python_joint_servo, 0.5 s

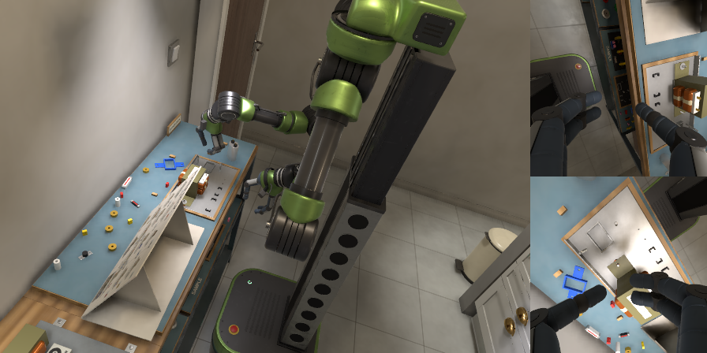R joints -31 -3 108 -35 -86 -120, 448 -72 168, 0 0 -100, -85 53 1, 26, tips 0 -22 129, 12 21 130, -12 21 130. L joints -92 -44 125 -61 -77 -94, 219 100 142, 35 0 -94, 90 -27 33, 43, tips 0 30 145, 12 -30 147, -12 -30 147. Torso joints 832. Base. Camera 135 1051 1021, 6 -78 -62, -95 -23 21
right.servo_j([-0.540, -0.051, 1.889, -0.607, -1.493, -2.101])
right.gripper.move(0.026)
right.move_thumb(0.000, -0.022, 0.129)
right.move_index(0.012, 0.021, 0.130)
right.move_middle(-0.012, 0.021, 0.130)
left.servo_j([-1.601, -0.760, 2.182, -1.060, -1.343, -1.638])
left.gripper.move(0.043)
left.move_thumb(0.000, 0.030, 0.145)
left.move_index(0.012, -0.030, 0.147)
left.move_middle(-0.012, -0.030, 0.147)
torso.move(0.832)
base.move(0.000, 0.000, 0.000)

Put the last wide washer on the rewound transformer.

right.servo_j([-0.136, -0.168, 1.943, -0.650, -1.517, -1.973])
right.move_middle(-0.012, 0.021, 0.131)
left.move_thumb(0.000, 0.031, 0.145)
left.move_index(0.012, -0.030, 0.146)
left.move_middle(-0.012, -0.030, 0.146)
